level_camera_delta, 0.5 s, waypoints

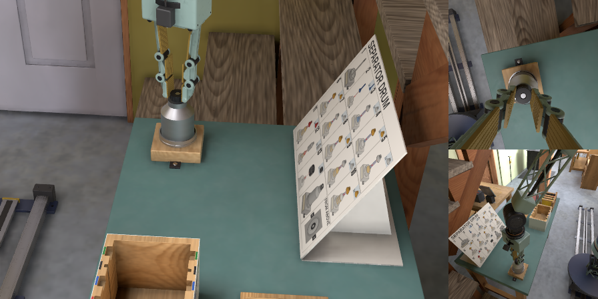R -73 809 1309, 0 100 0, 92 0 -38, 31. Camera 971, 2 60 80, 100 -3 0

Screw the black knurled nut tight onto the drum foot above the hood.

R499500500500594500490
